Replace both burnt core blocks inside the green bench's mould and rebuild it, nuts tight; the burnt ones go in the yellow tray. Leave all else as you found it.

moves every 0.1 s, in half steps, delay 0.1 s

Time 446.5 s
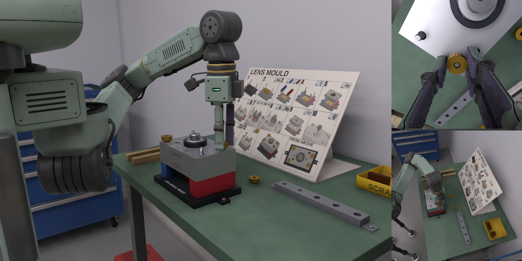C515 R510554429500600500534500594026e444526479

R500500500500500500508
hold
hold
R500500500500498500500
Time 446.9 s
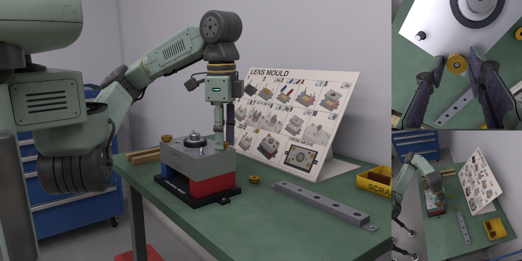C515 R510554429500600500534500594034e444527480

R500500500500466500500
R502500500500418500500e467452484
R502498500500388498500
R500498500500378498500e450426468
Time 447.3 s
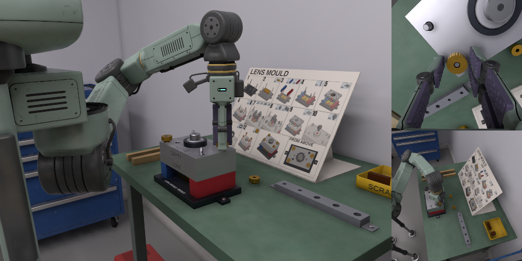C515 R511554429500600500486500599034e439518477

R500500500500374500500e462442473
R500500500500372500500e481468483
R500500500500374500500e494492494
R500500500500374500500e496496498
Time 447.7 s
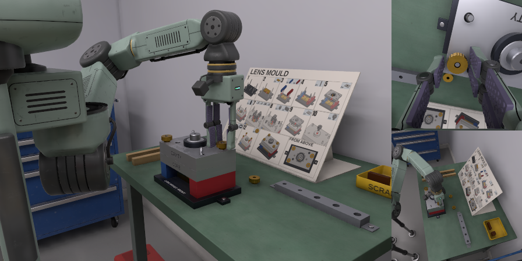C515 R511554429500600500413500550034e434510473

R500500500500376500500e502506504
R500500500502374500500e502506504
R500500500502376500500e500504502
R500500500500376500500e498500500
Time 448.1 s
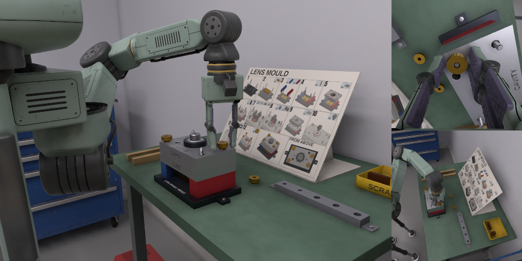C515 R511554429500600500407500463034e434511473

R500500500500376500500e498500500
R500500502500378500500e500500500
R500500500502374500500e500500500
R500500500502374500500e498498500
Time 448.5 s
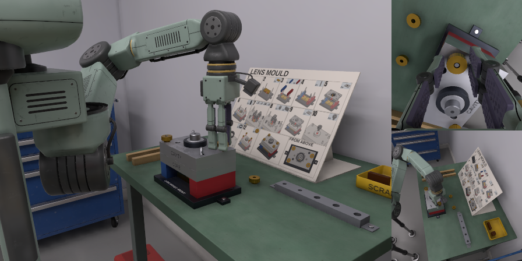C515 R511554429500600500471500404034e434511473

R500500500500378500500e502506504
R500500500500376500500e502506504
R500500500500376500500e500500500
R500500500502378500500e498494496
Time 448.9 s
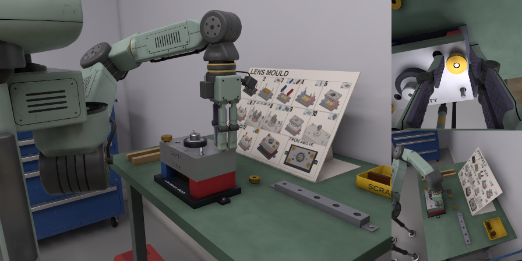C515 R511554429500600500557500418034e434511473

R500500500502376500500e498494496
R500500500500376500489e498498498
R500500500500404500500e496494496
R500500500500454500500
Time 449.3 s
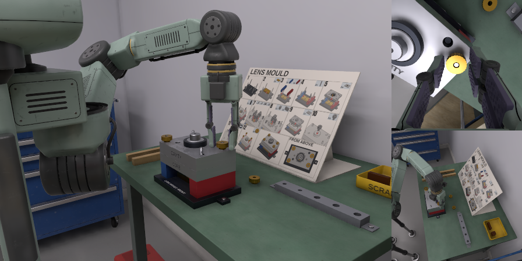C515 R511554429500600500599500485030e433510472

hold
hold
R502500500500532500494
R502500500500580500500
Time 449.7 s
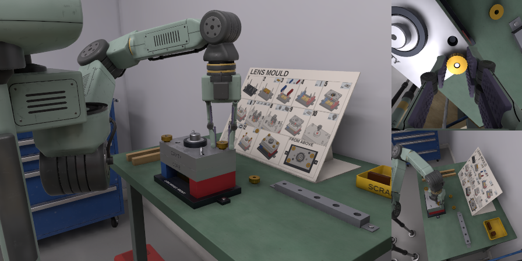C515 R511554429500600500599500483026e434510473

R502500498498614500500
R502500498498626500500e540564529
R502500498498626500500e523536516
R500500498498626500500e508514505
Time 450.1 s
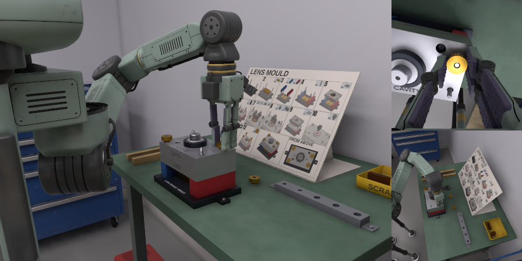C515 R511554429500600500554501416026e441521478

R500500498498628500500e502506502
R500500500498626500500e500504500
R500500500498628500500e498500500
R500500500498624500500e494498500
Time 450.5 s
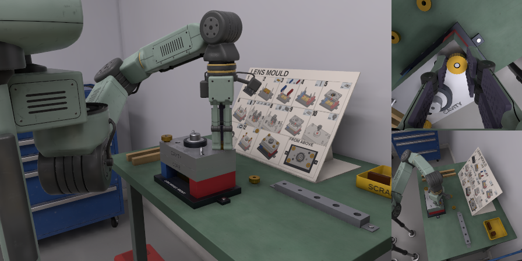C515 R511554429500600501465500406026e441522478

R500500500498624500500e498496498
R500500500498626500500e500498498
R500500500500626500500e502502500
R500500500500624500500e504504502
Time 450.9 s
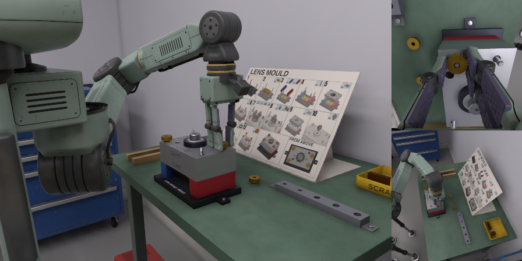C515 R511554429500600500405500468026e440521478

R500500500500626502500e504502502
R500500500500624500500e500500500
R500500500500622500500e498496498
R500500500500624500500e498496498
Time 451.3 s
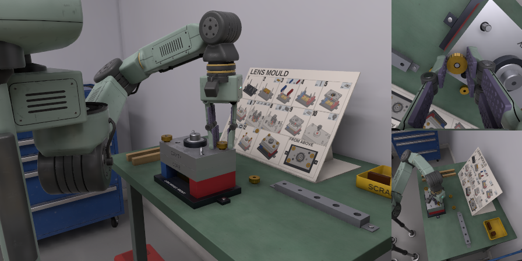C515 R511554429500600500416500554026e441522478

R500500502500628500500e498496498
R502500502500624500500e500498498
R502500502500622500500e508510503
R502500500500624500500e517520507
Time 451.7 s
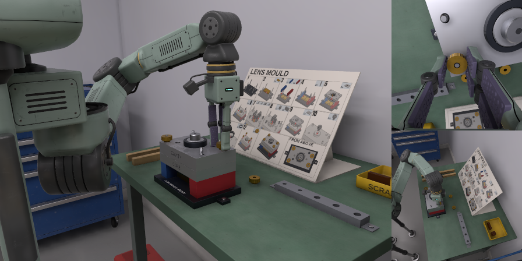C515 R510554429500600500491500600026e441522478

R502500500500594500500e508512505
R502500500500546500500
hold
hold
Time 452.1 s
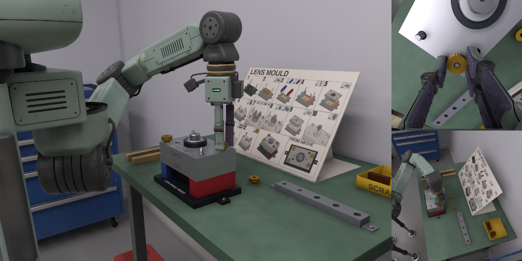C515 R510554429500600500533500594026e442524479

R500500500500500500500
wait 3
R500500500500500500510
R500500500500500500508
hold
